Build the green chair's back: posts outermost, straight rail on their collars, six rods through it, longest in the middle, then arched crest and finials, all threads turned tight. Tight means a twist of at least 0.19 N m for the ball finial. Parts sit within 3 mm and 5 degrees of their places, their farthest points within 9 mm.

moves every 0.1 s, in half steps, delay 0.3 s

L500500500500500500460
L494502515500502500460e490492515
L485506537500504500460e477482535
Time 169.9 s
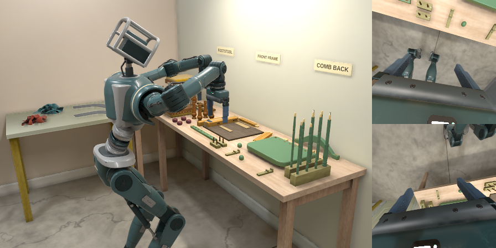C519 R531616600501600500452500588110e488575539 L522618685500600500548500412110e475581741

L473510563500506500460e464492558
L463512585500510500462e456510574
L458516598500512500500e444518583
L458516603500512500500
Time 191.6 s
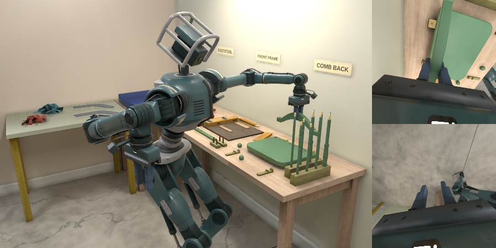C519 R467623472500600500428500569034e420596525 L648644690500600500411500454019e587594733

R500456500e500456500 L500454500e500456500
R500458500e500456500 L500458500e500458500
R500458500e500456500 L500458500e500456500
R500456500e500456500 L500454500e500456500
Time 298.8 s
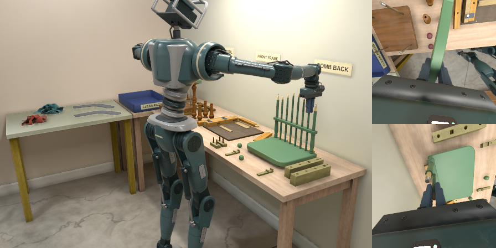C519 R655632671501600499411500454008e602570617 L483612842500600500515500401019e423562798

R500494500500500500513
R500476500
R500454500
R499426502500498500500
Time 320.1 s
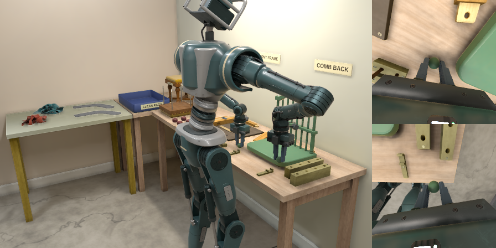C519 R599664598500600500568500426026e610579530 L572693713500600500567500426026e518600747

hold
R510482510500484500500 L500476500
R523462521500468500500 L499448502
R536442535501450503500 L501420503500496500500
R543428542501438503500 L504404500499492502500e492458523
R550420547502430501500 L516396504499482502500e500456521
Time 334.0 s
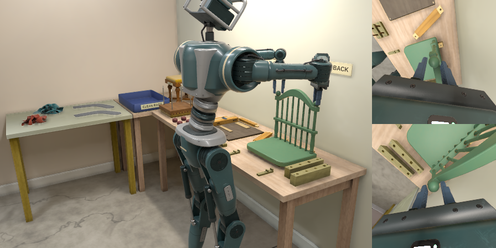C519 R660617661500600500492500600033e633565590 L628617723500600501600500507033e555566740

R500502500501434498500 L500502500500434500500
R500500500501476498500
R500500500500496500500 L500500500500496500500
R500500500500500500467 L500500500500500500466
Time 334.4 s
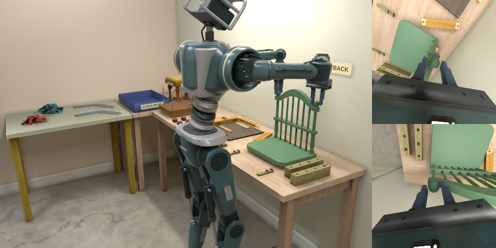C519 R660618661499600500419500558033e633564590 L628618723500600501559499581033e555568740

hold
L500500500
hold
hold
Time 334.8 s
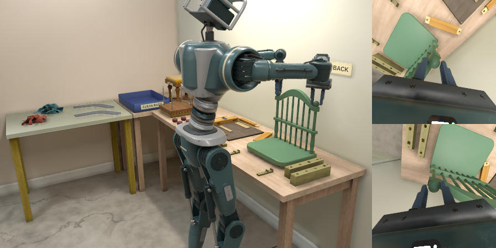C519 R660618661500600500416500554028e633564590 L628618723500600501555499584026e555568740

hold
R500500500499546502500 L500500500500546500500
R500500500497592501500 L500500500500592500500e499492502
R500500500497610501500 L500500500500610500500
R498500499497610501500 L500500500500610500500
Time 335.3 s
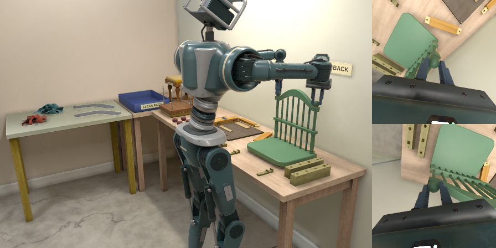C519 R660618661500600500416500555026e633564590 L628618723500600501555499584025e555568740

R498500499497612501500 L500500500500612500500e499490502
R498500499497612501500 L500500500501612498500
R500500500497612501500 L500500500501612498500
R500500500496612503500 L500500500503612499500
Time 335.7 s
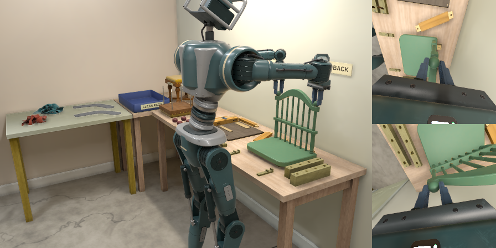C519 R660618661500600500474500597026e633565590 L627618723500600500597500526025e555567740

R498500499496612503500 L502500501502612501500
R498500499497610501500 L502500501500610500500e500494500
R498500499496610503500 L500500500501610498500
R498500499498612504500 L500500500501612498500
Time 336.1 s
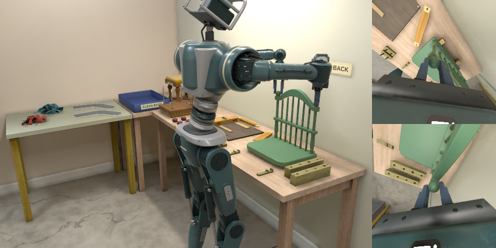C519 R660618661501600500553500585026e633565590 L627618723500600500584500446025e555566740

R498500499498612504500 L502500501501612498500e499494502
R498500499498612504500 L502500501501612498500
R497500501498612504500 L500500500501612498500
R497500501498612504500 L500500500501612498500
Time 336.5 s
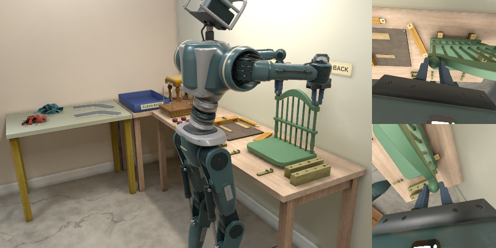C519 R660618661501600500600499509026e633566590 L627618723500600500509500400025e555565740

R497500501498612504500 L501500498501612498500e499494502
R497500501499612502500 L503502499501612498500
R497500501499612502500 L502502501501612498500
R498500499499612502500 L500502500500612500500
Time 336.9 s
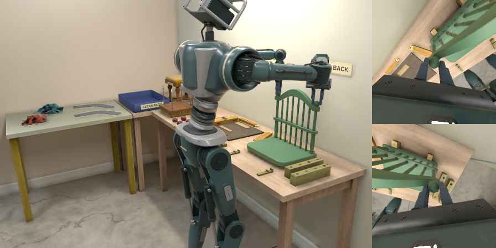C519 R660618661501600500581499441026e633567591 L627618723500600501441500419025e555565740

R500502500499612502500 L500502500500612500500e496494503
R500502500499612502500 L500502500501612498500
R500502500499612502500 L500502500500610500500
R500502500499612502500 L502502501500610500500
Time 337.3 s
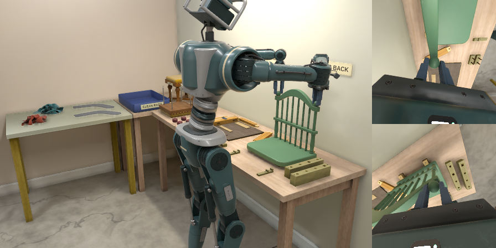C519 R659618661501600499502499400026e632568591 L627618723500600501400500499025e555563740

R500502500499612502500 L502502501500612500500e500496500
R500502500497610501500 L500502500500612500500
R498502499497610501500 L500502500500612500500
R498502499497604501500 L500502500500604500500
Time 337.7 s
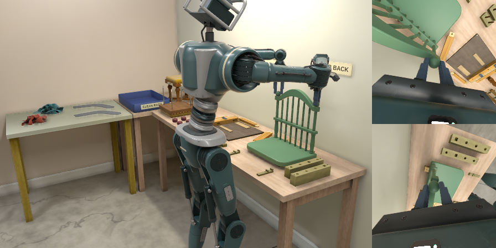C519 R660618661500600500435500424026e632569591 L628618723500600501424499564025e555563740

R500502500499568502500 L500502500500566500500
L500502500500526500500
R500502500499504502500
hold
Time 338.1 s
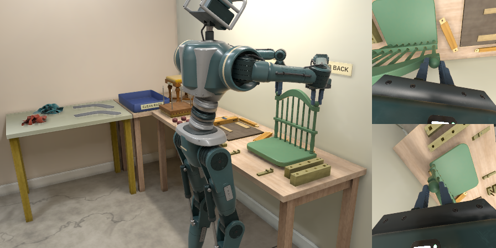C519 R659618661501600500400501499026e632570591 L628618723500600501500499600025e555563740

R498500499499500502510 L500500500500498500510
R498498499499500502507 L500498500500498500508e496490503
R500494500499492502500 L502494501500492500500
R500492500502454501500 L500492500498454499500
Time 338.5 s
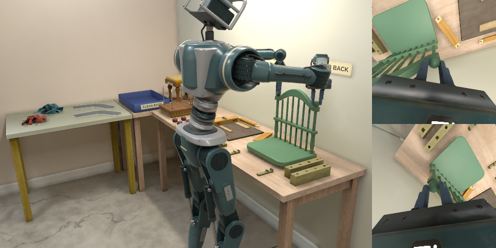C519 R659618661500600500400500504026e632570591 L627618723500600501505499600025e555563740

R500496500502412501500 L500496500498414499500
R501500498502392501500 L500500500500394500500
R500500500503390499500 L500500500500388500500
R500500500503390499500 L500500500500388500500e497498501
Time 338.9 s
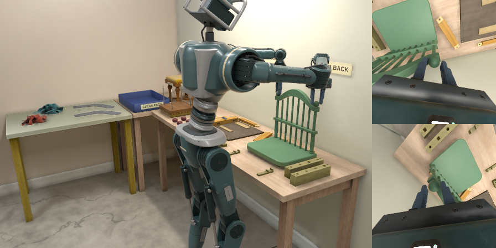C519 R659617661500600500400500491033e632570591 L628617723500600501491499600033e555562740

R500500500503388499500 L500500500500388500500
R500500500502388501500 L500500500498388499500
R500500500502388501500 L500500500498388499500
R500500500503388499500 L500500500500388500500e501500498
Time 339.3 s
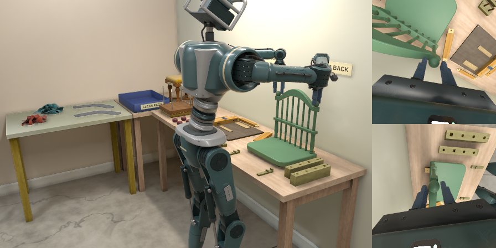C519 R659617661500600500446500416033e632568591 L627617723500600501416500554033e555563740

R500500500503388499500 L500500500500388500500
R501500498502388501500 L500500500500388500500
R500500500502388501500 L500502500498388499500e499498502
R499500502503388499500 L500500500498388499500
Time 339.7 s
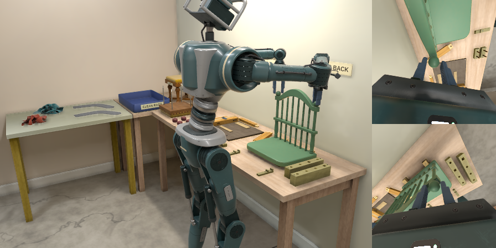C519 R659617661500600500515500401033e632567591 L628617723500600501401500485033e555563740

R500500500503388499500 L500498500500388500500
R502498501502390501500 L500500500500388500500
R502500501502390501500 L500500500498388499500
R500500500502388501500 L500500500498388499500e500502500
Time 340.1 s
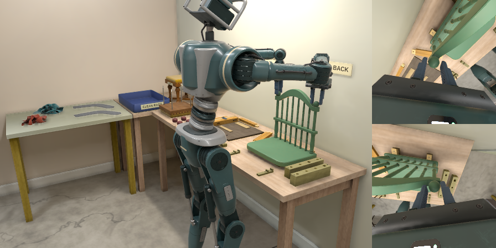C519 R659618661500600500583500444033e633566590 L628618723501600501444501417033e555563740

R498500499503388499500 L500500500498388499500
R500500500504388500500 L500500500500390500500
R500500500502388501500 L500502500500390500500e500500500
R500500500502388501500 L500500500498388499500
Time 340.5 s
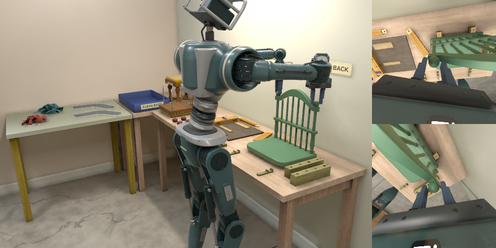C519 R659617661500600499595500532033e633565590 L628617723500600501532501405033e555565740

R500500500502388501500 L500500500498388499500
R500500500503388499500 L500500500498388499500
R500502500503388499500 L500502500500388500500e501504498
R500502500502388501500 L500502500500388500500
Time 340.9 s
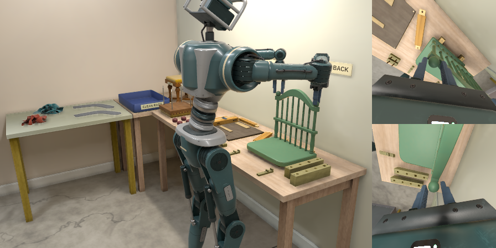C519 R659617661500600500550500587033e633565590 L628618723500600501586500450033e555565740

R500502500502390501500 L500502500498388499500
R500504500503390499500 L500504500498388499500e500504500
R500502500503396499500 L500504500500396500500
R500502500500434500500 L501500498500434500500
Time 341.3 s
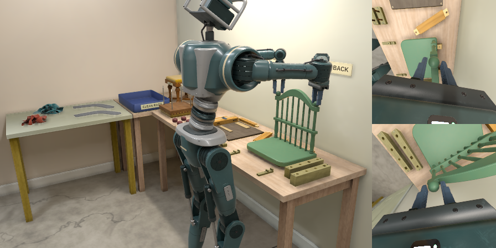C519 R659618661500600500461500592033e633564590 L628618723500600501592499539033e555567740

R500500500500474500500
R500500500 L500500500500496500500
R500500500500500500467 L500500500500500500466
hold
